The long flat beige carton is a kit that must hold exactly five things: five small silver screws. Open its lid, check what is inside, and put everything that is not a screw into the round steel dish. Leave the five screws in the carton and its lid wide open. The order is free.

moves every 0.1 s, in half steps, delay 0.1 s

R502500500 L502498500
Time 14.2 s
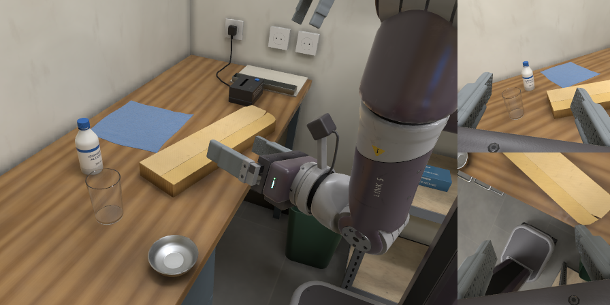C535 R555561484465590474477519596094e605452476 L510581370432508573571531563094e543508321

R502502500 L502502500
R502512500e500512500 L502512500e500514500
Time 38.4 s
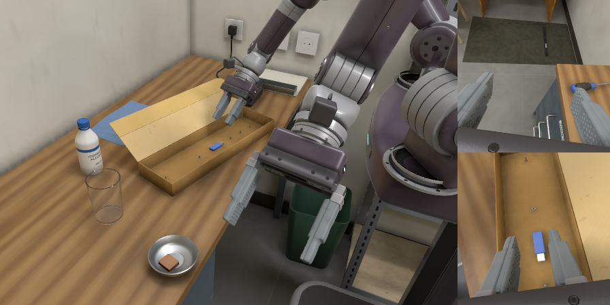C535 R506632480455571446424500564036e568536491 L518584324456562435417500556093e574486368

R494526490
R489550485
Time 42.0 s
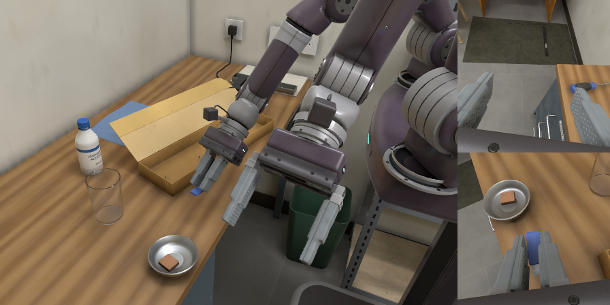C535 R493630401451564441423500564017e562537445 L517584324456562435417500556093e573486367

R491490412497500503500
R492492426495500503500
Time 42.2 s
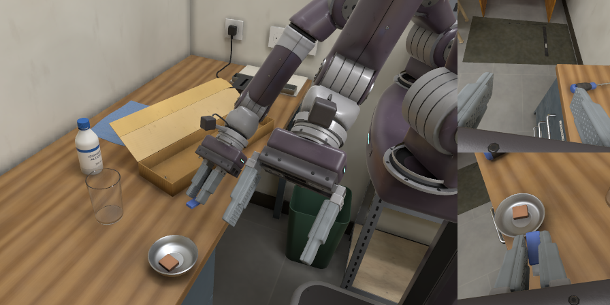C535 R492629390451563440423500564017e562538439 L518584324456562435417500556093e573486367

R495494448
R498496471
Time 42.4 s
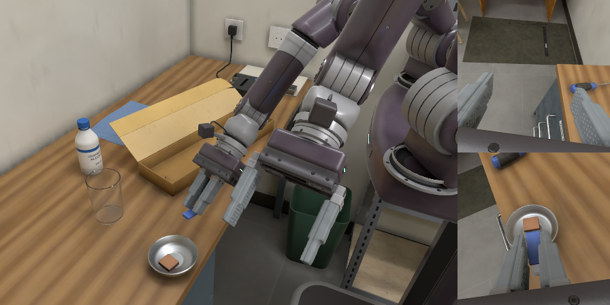C535 R491628383450562439423500564017e563540434 L518584324456562435417500556093e573486368

R499494487
hold
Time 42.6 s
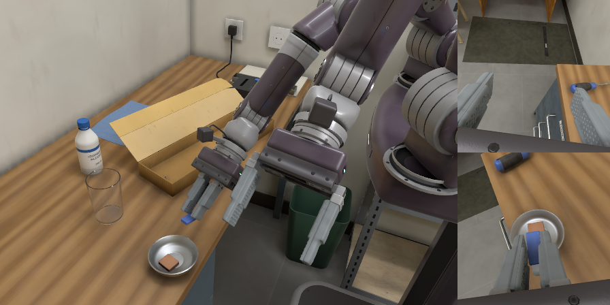C535 R491628380450562439423500564017e563541432 L518584324456562435417500556093e573486368

hold
hold
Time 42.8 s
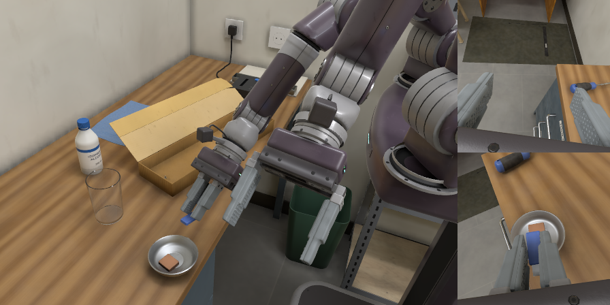C535 R491628380450562439423500564017e563541432 L518584324456562435417500556093e573486368

R497506495502500498500
R490516488505500497500
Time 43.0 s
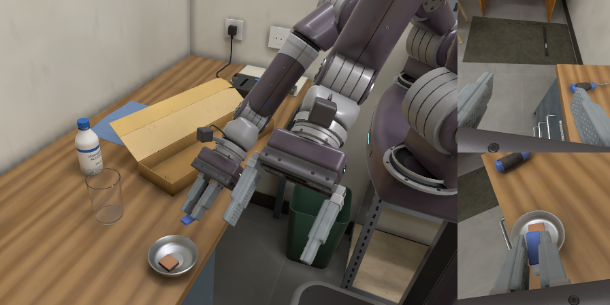C535 R490628380450562439423500564017e563541432 L518584324456562435417500556093e573486368

R482532480510500494500
R476544472512500490500
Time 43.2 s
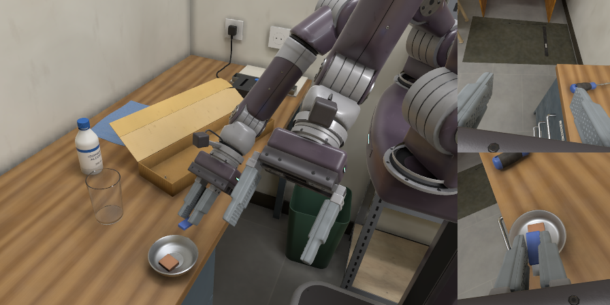C535 R489631378451564441423500563017e562542431 L518584324456562435417500556093e573486368

R477548474510500492500
R482544480507500497500
